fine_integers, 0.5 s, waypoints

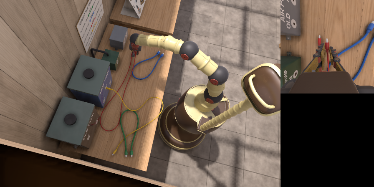R 705 -157 79, 6 -22 -97, -96 -28 0, 13. Base. Camera 347 668 1454, 11 -35 -93, -90 -43 5
70499,-15722,7870,23955,-17876,2793,1342,0,0,0

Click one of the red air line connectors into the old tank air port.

67233,2642,12898,25915,-13096,5255,0,0,6,-1
